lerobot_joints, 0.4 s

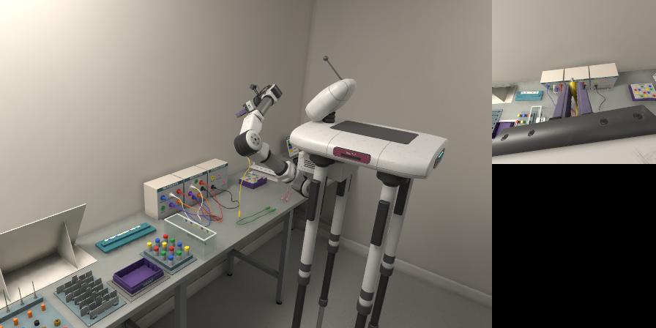R joints -63 121 41 115 91 98 111, 664 -41 571, 80 9 -59, 12 -99 0, 12. Torso joints 674. Base. Camera -394 1360 966, 54 -76 -35, -80 -60 6
{"j1.pos": -62.8, "j2.pos": 121.3, "j3.pos": 40.9, "j4.pos": 115.0, "j5.pos": 91.4, "j6.pos": 98.1, "j7.pos": 110.9, "grip.pos": 11, "t1.pos": 674.3, "forward.pos": 0.0, "left.pos": 0.0, "turn_left.pos": 0.0}

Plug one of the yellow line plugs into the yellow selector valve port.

{"j1.pos": -53.2, "j2.pos": 123.3, "j3.pos": 40.1, "j4.pos": 106.0, "j5.pos": 97.9, "j6.pos": 97.7, "j7.pos": 117.5, "grip.pos": 0, "t1.pos": 674.7, "forward.pos": 0.0, "left.pos": 0.0, "turn_left.pos": 0.0}
